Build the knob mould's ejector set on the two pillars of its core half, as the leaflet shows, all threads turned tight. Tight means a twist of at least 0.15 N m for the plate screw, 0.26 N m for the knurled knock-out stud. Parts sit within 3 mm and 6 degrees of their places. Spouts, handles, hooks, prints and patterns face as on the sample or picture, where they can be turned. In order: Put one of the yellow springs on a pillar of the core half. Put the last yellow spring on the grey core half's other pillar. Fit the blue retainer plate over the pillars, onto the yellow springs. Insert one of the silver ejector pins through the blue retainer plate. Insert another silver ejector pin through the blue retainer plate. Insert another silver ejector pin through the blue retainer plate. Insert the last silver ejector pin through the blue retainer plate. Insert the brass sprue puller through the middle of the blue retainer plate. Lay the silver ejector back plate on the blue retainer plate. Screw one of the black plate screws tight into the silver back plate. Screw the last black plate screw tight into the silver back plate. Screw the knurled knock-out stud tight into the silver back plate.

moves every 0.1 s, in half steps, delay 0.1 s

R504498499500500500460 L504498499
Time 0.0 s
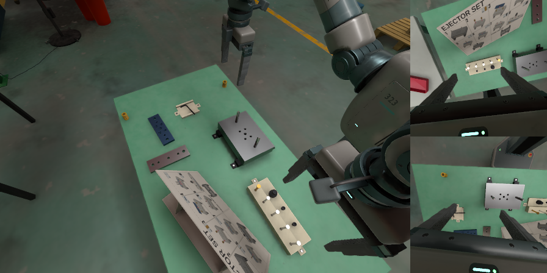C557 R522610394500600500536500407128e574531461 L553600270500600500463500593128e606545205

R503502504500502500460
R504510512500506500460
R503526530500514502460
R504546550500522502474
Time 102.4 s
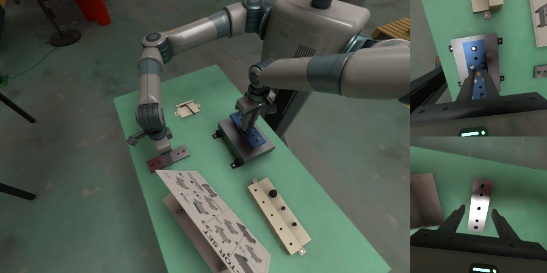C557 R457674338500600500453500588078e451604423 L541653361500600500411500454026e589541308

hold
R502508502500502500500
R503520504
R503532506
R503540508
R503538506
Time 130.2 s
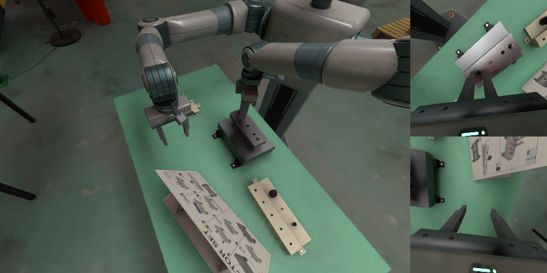C557 R471640339500600500411500454072e452588420 L536646372500600500512500401020e583540313

L502498500500346500500
L502498500500346500500
L502500500500352500500
L504508499500376498500e495460543
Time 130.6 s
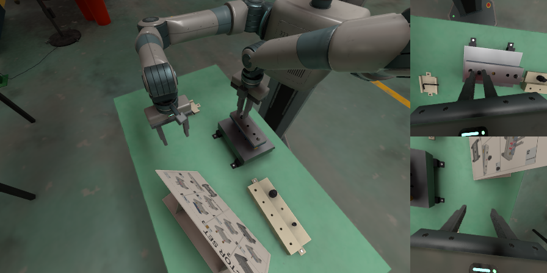C557 R471640339500600500411500454072e452588420 L536646372500600500581501442020e583531319

L504516499500408498500
L504516499500446498500
hold
hold
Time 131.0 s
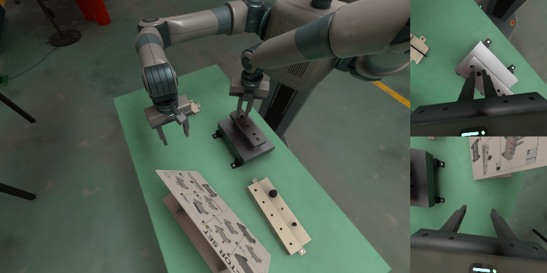C557 R471640339500600500411500454072e452588420 L536648372500600500599500487020e582528324

L502500502500498500480
hold
hold
hold
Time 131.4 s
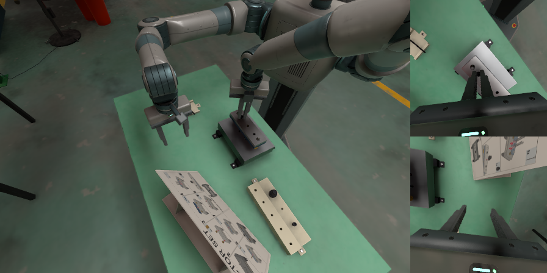C557 R471640339500600500411500454072e452588420 L536649371500600500599500489010e582528324

L502498502500500502500
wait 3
L502498502500544500500
L502498502500590502500
L502498502500628502500
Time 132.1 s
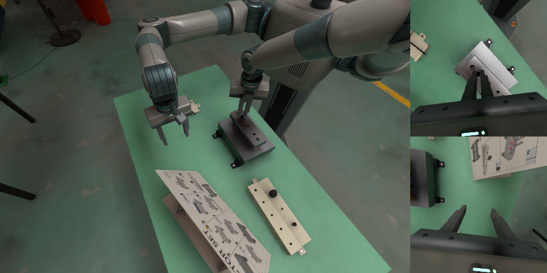C557 R471640339500600500411500454072e452588420 L536649371500600500596500473010e582529322

L502498502500644502500
L502498502500648502500e500558451
L500498502500650502500
L500498502500650502500
